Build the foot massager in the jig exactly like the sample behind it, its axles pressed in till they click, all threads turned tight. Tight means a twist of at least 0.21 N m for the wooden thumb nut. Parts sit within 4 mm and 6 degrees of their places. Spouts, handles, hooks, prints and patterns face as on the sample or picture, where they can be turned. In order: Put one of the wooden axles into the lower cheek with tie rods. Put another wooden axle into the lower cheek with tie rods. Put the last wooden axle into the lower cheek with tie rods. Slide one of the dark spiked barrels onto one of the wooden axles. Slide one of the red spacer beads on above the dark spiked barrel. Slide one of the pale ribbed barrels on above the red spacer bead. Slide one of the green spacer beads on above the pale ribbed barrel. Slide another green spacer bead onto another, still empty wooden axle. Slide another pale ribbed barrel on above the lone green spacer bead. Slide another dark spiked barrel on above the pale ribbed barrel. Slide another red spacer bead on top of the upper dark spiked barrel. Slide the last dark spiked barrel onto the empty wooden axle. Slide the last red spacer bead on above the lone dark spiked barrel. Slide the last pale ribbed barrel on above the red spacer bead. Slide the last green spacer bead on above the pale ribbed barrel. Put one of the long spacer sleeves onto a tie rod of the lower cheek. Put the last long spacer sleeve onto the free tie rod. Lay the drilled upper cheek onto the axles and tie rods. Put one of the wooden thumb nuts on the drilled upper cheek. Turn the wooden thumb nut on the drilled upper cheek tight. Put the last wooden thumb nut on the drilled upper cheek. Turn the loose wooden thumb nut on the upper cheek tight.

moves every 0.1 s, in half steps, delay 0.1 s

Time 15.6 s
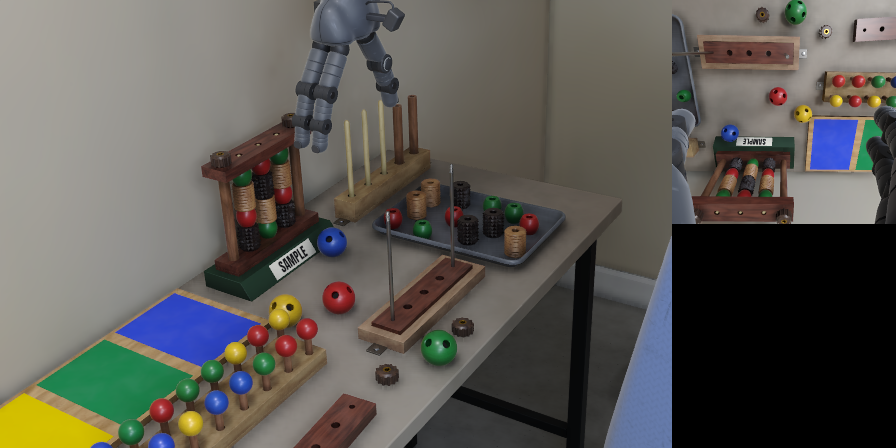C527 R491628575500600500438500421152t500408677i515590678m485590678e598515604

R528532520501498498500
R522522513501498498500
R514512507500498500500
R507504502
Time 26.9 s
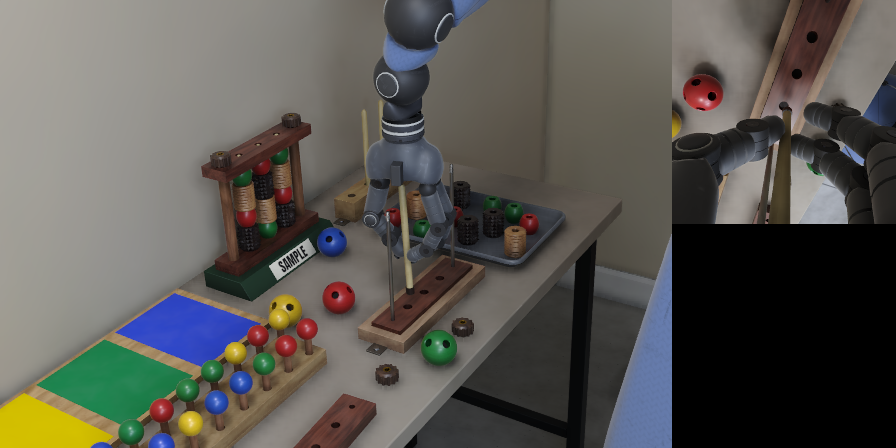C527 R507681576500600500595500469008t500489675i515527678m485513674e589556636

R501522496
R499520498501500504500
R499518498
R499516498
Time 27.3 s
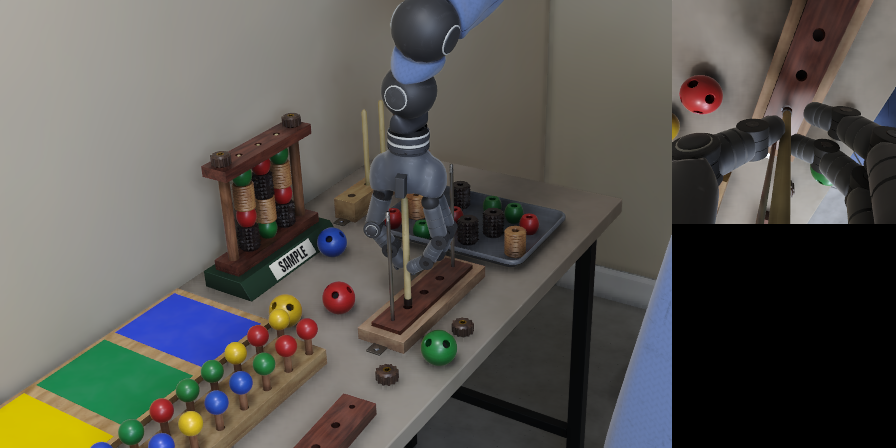C527 R507687576496600501595504469008t500489675i515527678m485513674e590558637

R499512498
R499508498
hold
R501500496
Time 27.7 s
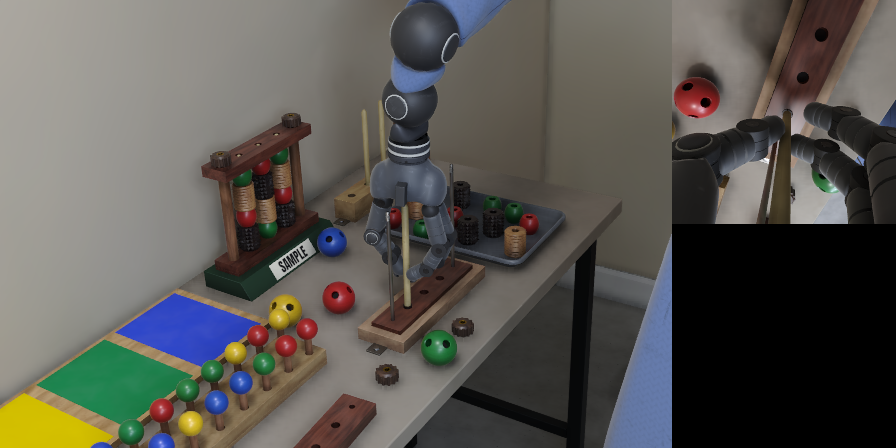C527 R507689576496600501595504469008t500489675i515527678m485513674e589560638

hold
hold
R499500498499500498500
R499502498501500496500
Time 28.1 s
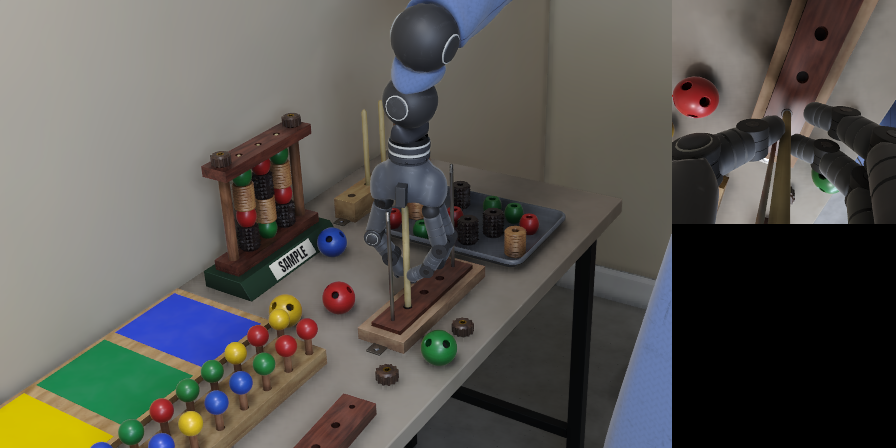C527 R507690575496600501595504469008t500489675i515527678m485513674e589561638

R499508498
R499512498
R499518498
R500522500
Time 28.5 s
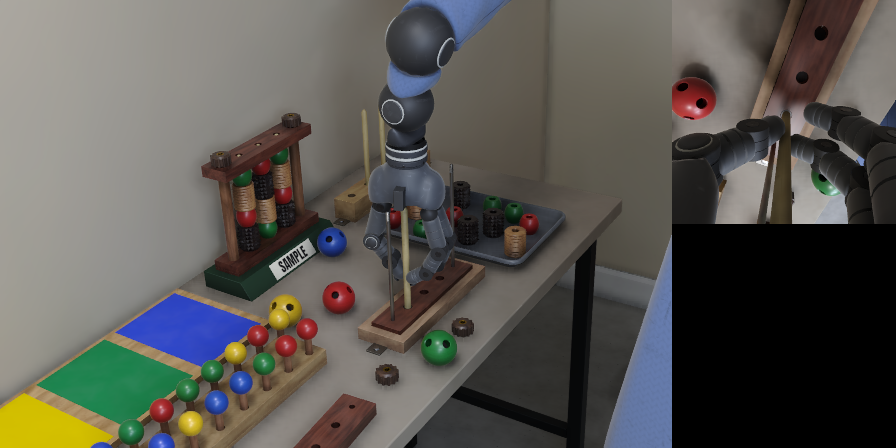C527 R507691575498600501595503469008t500489675i515527678m485513673e587561637

R502528499
R502534499
hold
hold
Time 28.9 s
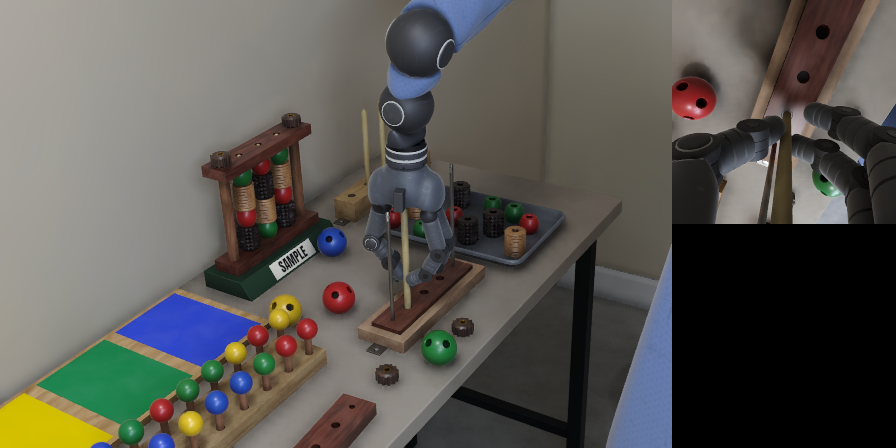C527 R507691575497600501595503469008t500490675i515527678m485513673e586562638

R502520501t500502499m500497499
R502502499t500499500m500499500e504498501
R502472499t500498500i500502500m500501500e513480495
R504440499t500497500i500503500m500502500e527464493
R503408497t500497500i500505500m500503500e536450488
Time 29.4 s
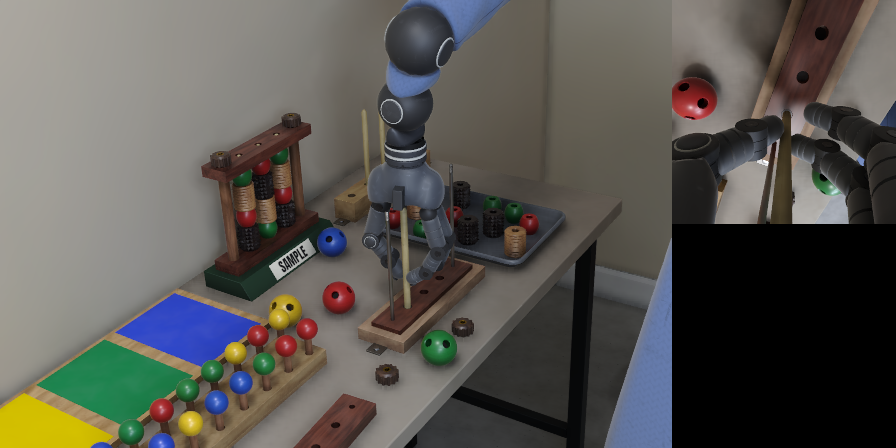C527 R507689576498600501595502469010t500488675i515527678m485514674e587560637

R503392495t500489500i500506500m500509501e539442484
R499388496t500487501i500503500m500510503e541442481
R499396504i500499500e541450481
R495414535t500494501i500495500m500503502
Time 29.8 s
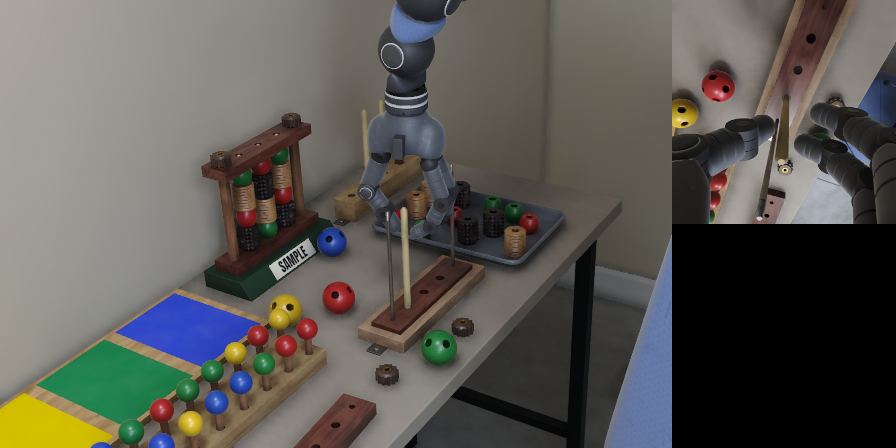C527 R507668576497600501595503469027t500478676i515533678m485522675e595547633

R493438568i500494500m500501501
R491466591m500501501
R489488600500502500500e533508516
R488498603e527492501
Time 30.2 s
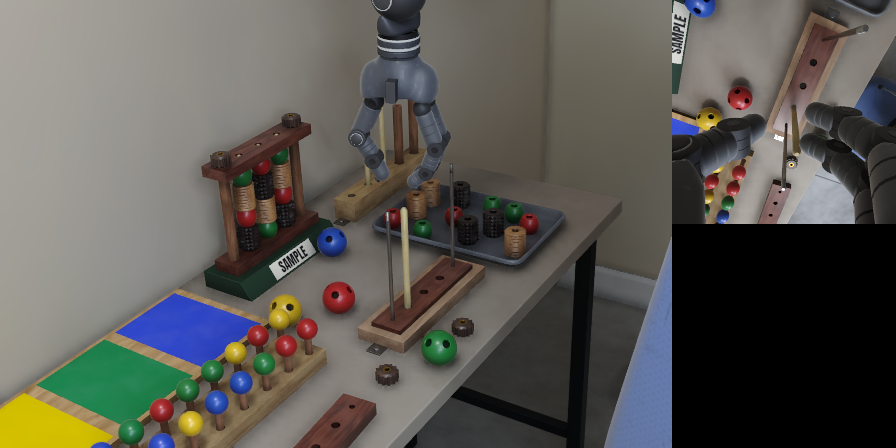C527 R506654589498600500595502469032t500473676i515527678m485526678e605543633

R488496603502504501500e523480492
R488494603e518492497
R488496604e510506508
R491500606502502499500e505514511
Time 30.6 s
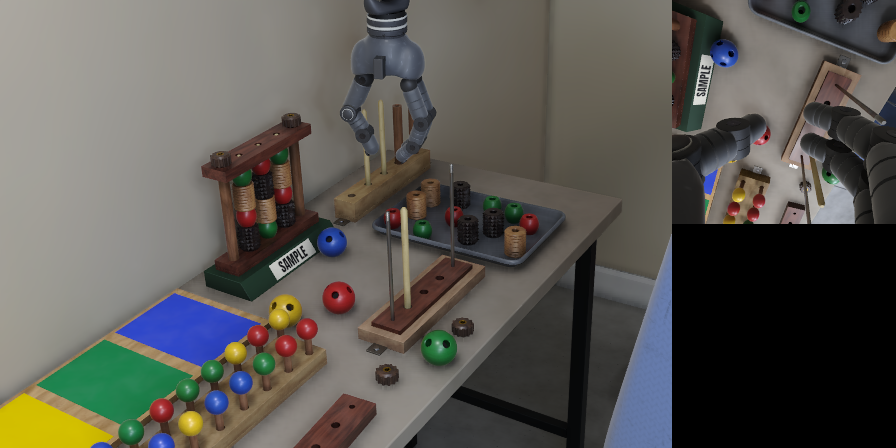C527 R503654612497600500594503467032t500472677i515526678m485526678e611541633

R488498604504504499500e501514510
R488498603e496514507
R487496601502502501500e491512506
R488496603502502501500
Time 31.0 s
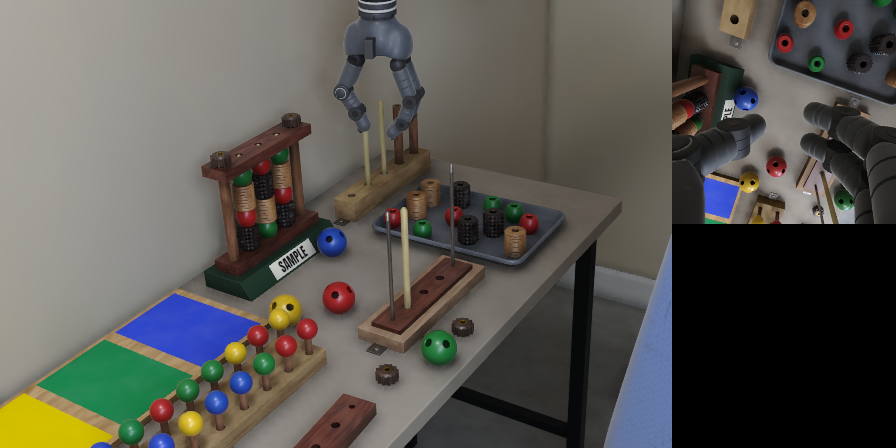C527 R501654636498600500594502466032t500472677i515526678m485527678e611543635

R488496604
R490496602504502501500
R488496594502504501500
R489498584e469526508
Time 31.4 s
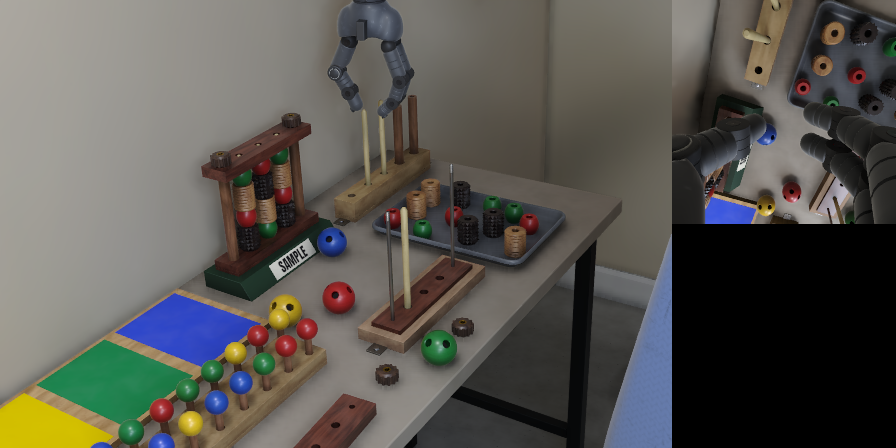C527 R499653659497600500593503464032t500472677i515526678m485527678e608546636

R492498572e469524506
R494502557504502499500e472520505
R495506543e474518505
R494510526e483516505
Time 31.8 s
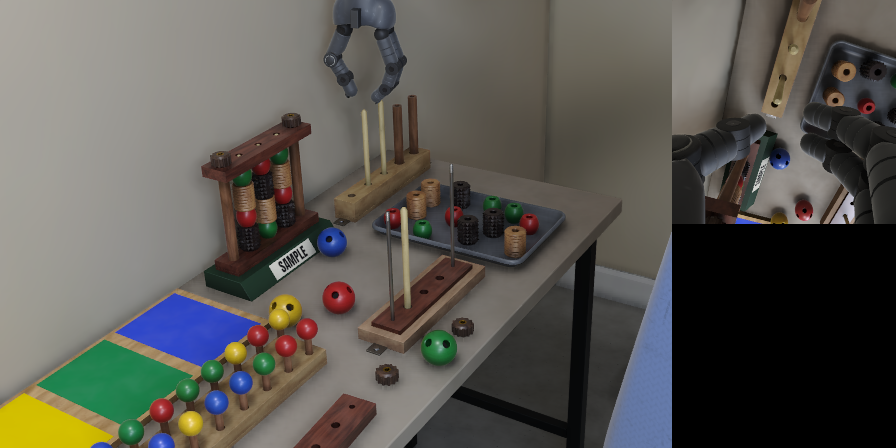C527 R497654675497600500593503463032t500472677i515526678m485527678e603550637

R497512513
hold
R501500498
hold
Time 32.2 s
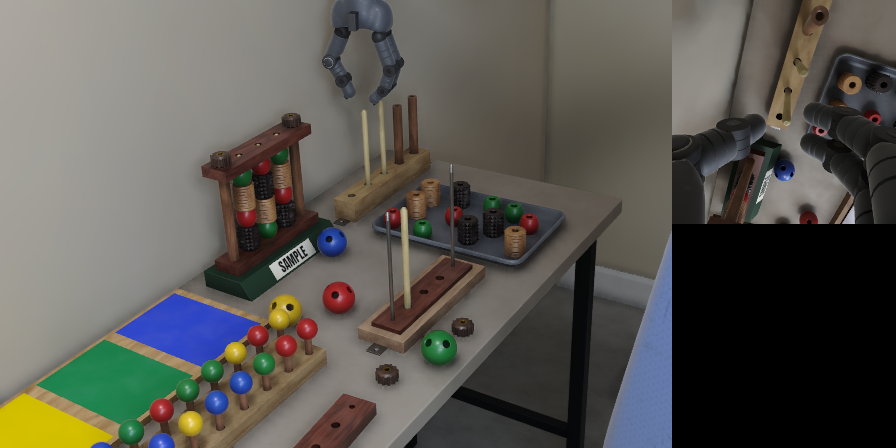C527 R496656680498600501593503462032t500472677i515526678m485527678e601551637

hold
R499512496
R501528496
R501548498
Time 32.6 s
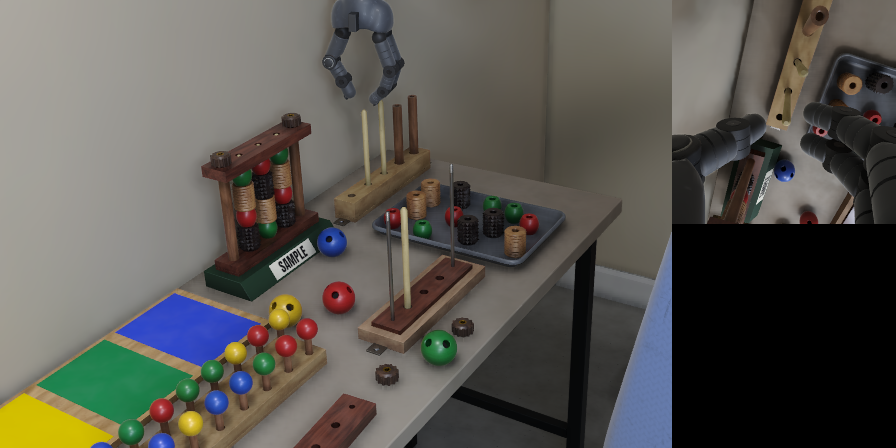C527 R496657679497600502593503462032t500472677i515526678m485526678e601552638

R501562498
R501578498
R499584498
R499582496e497566530
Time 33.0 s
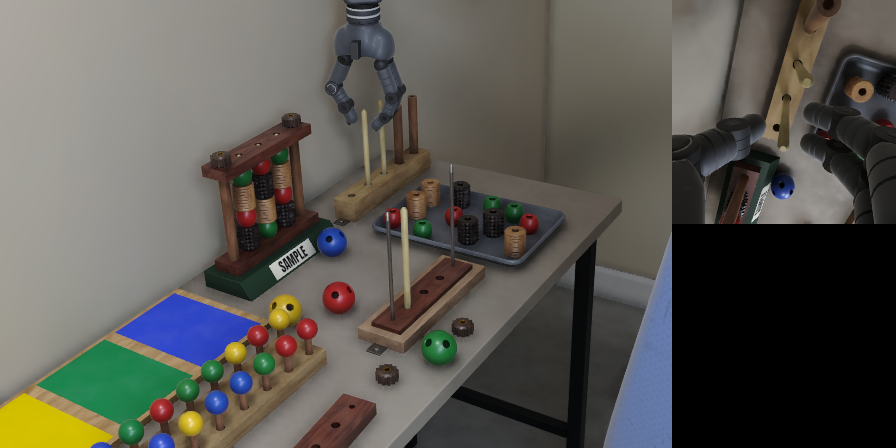C527 R496671680498600502593503463032t500472677i515526678m485526678e601559641

R499570496501500502500e501566529
R501554498
R499542498
R499530498
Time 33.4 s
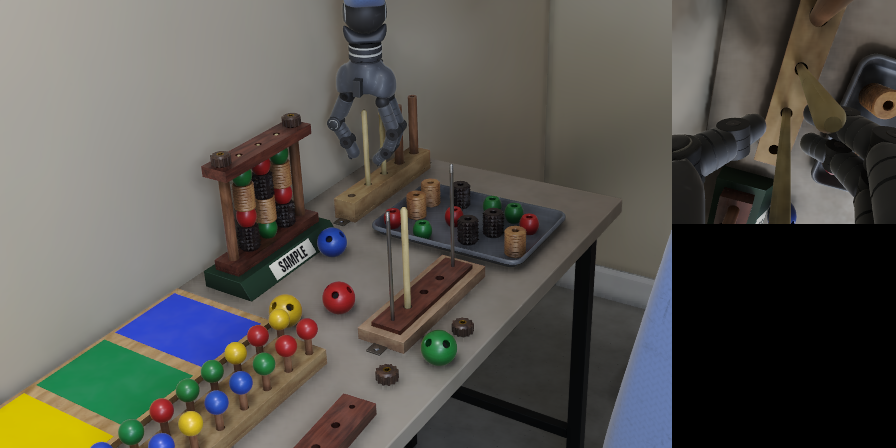C527 R496687679497600501593503463032t500472677i515526678m485526678e601570646

R501518498
R501506498
hold
hold
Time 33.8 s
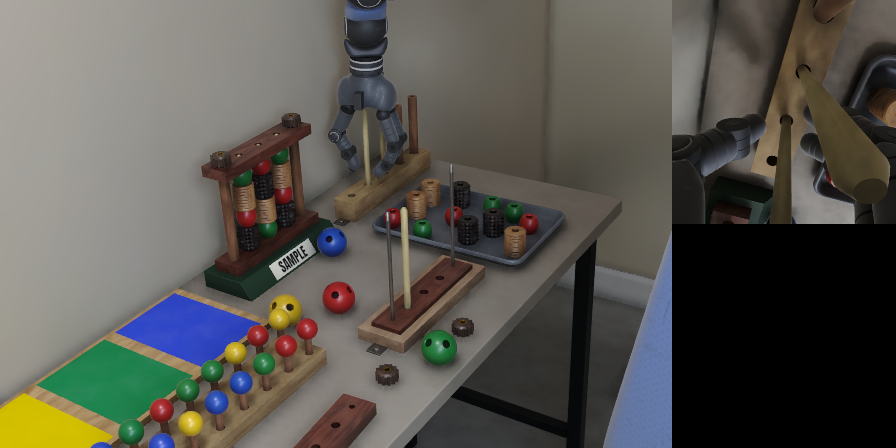C527 R496692679497600501593503463032t500472677i515526678m485526678e601573647

Rt500504501m500497501
Rt500508499m500492498
R501500498t500509498
Rt500509498m500492498
Rt500508498m500493497
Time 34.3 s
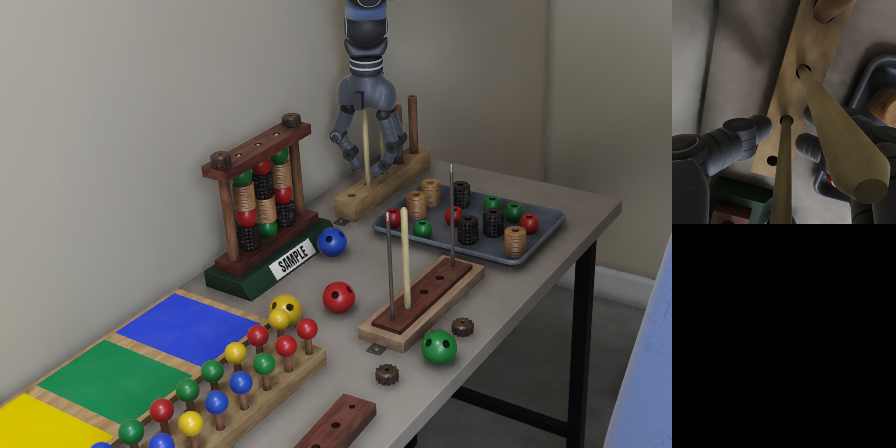C527 R496692679497600501593503463022t500479676i515526678m485520677e601573648

Rt500508498m500493497
Rt500508498m500493497
Rt500507498m500493497
Rt500507498m500493497
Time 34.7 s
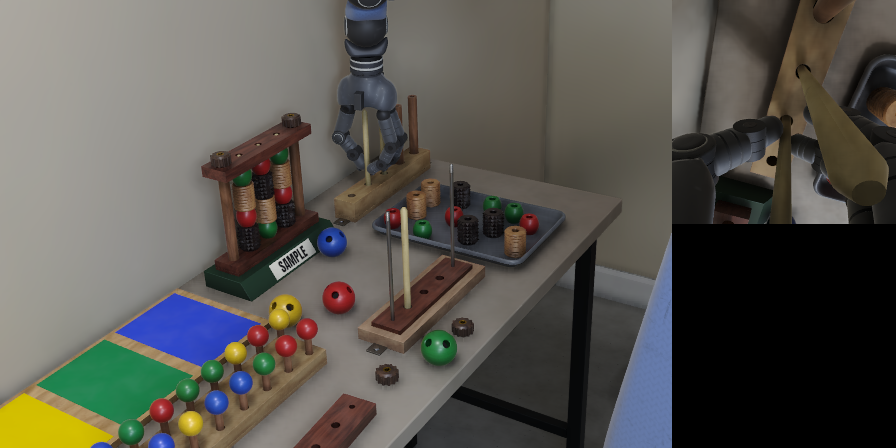C527 R496692679497600501593503463009t500488674i515526678m485514674e601573648

Rt500507498
hold
hold
R501484498
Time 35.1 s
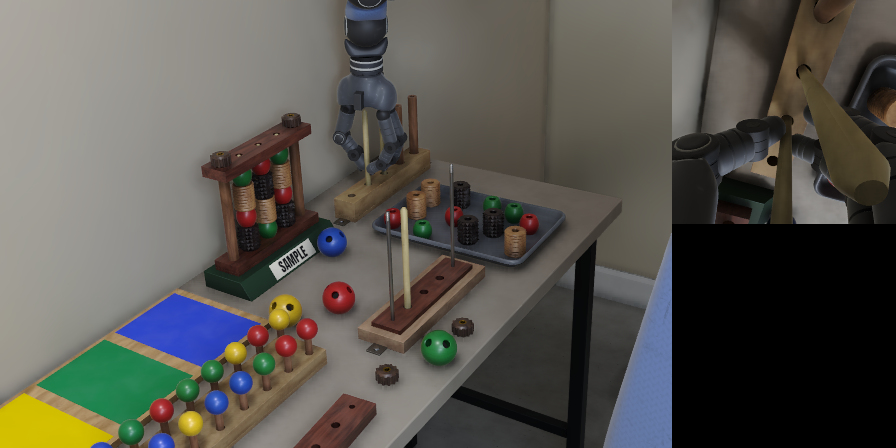C527 R496692679497600501593504463008t500490674i515526678m485514674e601573648

R501468498
R501444496
R501424489
R506416467
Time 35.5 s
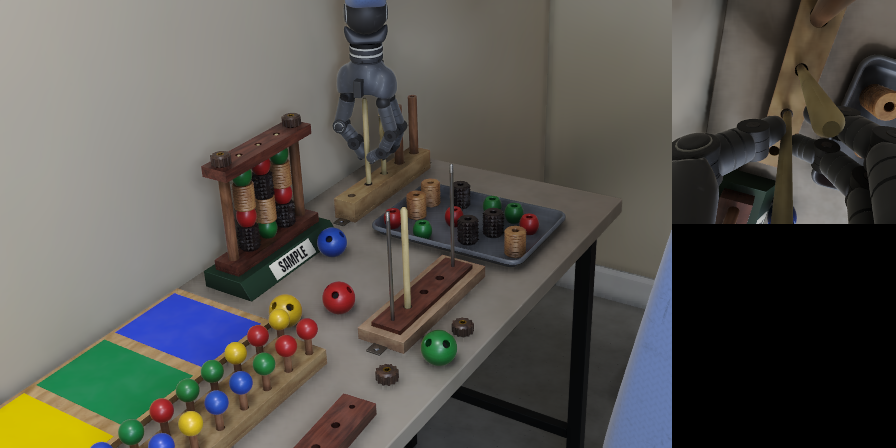C527 R496684679497600502593504463007t500490674i515526678m485514674e602570647

R511422441499498498500
R516440417e520462489
R516460403e520470491
R518468394497498497500
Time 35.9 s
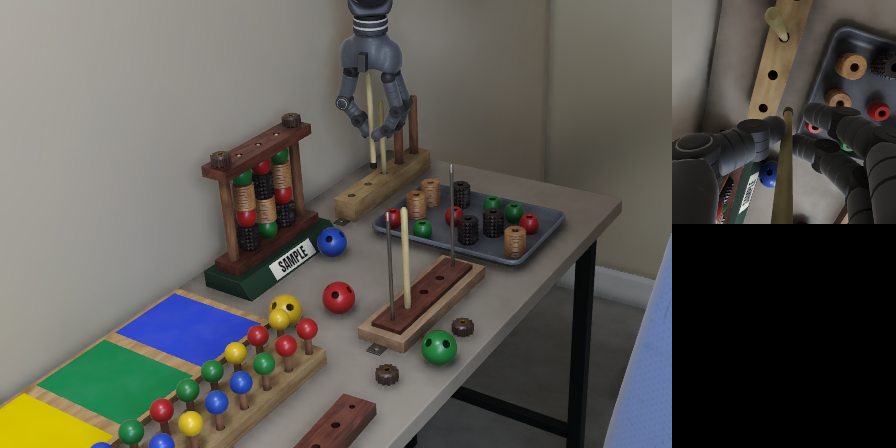C527 R499670666497600502593503463007t500491674i515526678m485514674e607561644

R520470394
R520470394497498497500
R520472394
R518472394498496499500e507462480
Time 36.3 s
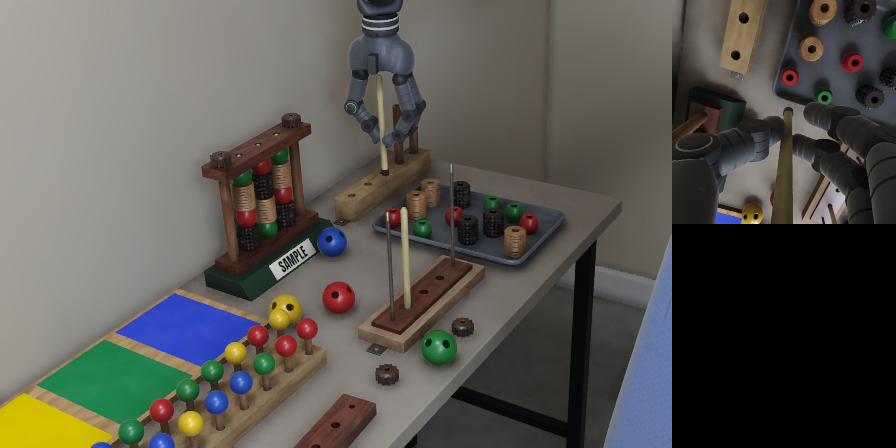C527 R503664643498600501593502464007t500491674i515526678m485514674e612556642

R518470394e504444468
R519468392499498496500e502456475
R520470394497498497500e500476485
R518474394e499482488
